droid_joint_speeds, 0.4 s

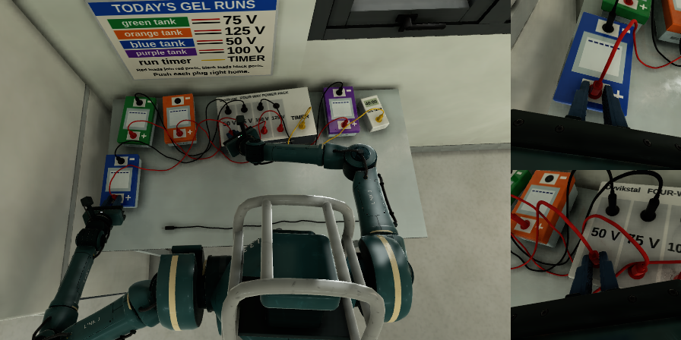R joints 72 5 -100 81 -147 50 66, 541 120 107, 59 37 -72, 54 -84 0, 12. L joints 105 120 -138 112 -119 16 8, 325 523 87, 72 2 -69, 2 -100 -1, 21. Torso joints 456. Base. Camera 60 59 1193, 30 -1 -95, -3 -100 0

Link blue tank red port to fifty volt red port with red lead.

[-0.13, 0.09, 0.01, 0.15, -0.51, -0.02, 0.27, 1.00, 0.00, 0.00, 0.00, 0.00, 0.00, 0.00, 0.00, 0.81, 0.001, 0.000, 0.000, 0.000]
